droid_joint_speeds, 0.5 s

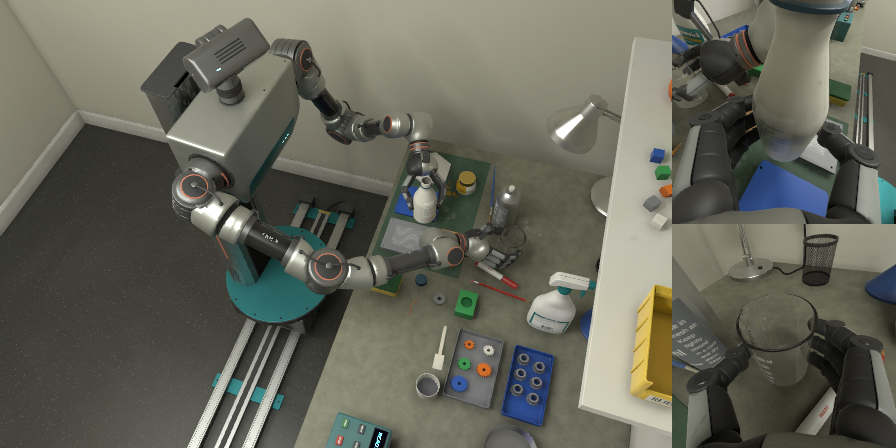R joints 70 6 -85 50 -143 16 -50, 804 94 67, 75 53 -40, 57 -82 -2, 64, tips 0 -44 145, 23 35 147, 0 37 147, -23 35 147. L joints 11 16 -12 128 57 -77 64, 551 104 127, 42 -80 -43, -88 -47 -1, 59, tips 0 42 145, 23 -32 146, 0 -35 146, -23 -34 147. Torso joints 636. Base. Camera 838 -830 1551, -29 46 -84, 90 42 -9

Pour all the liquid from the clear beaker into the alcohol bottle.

[-0.03, -0.04, -0.02, -0.09, 0.00, -0.06, -0.01, 0.61, 0.000, 0.000, 0.000, 0.000, 0.000, 0.000, 0.000, 0.000, 0.000, 0.000, 0.000, 0.000, 0.00, 0.00, 0.00, 0.00, 0.00, 0.00, 0.00, 0.65, 0.000, 0.000, 0.000, 0.000, 0.000, 0.000, 0.000, 0.000, 0.000, 0.000, 0.000, 0.000, 0.000, 0.000, 0.000, 0.000]
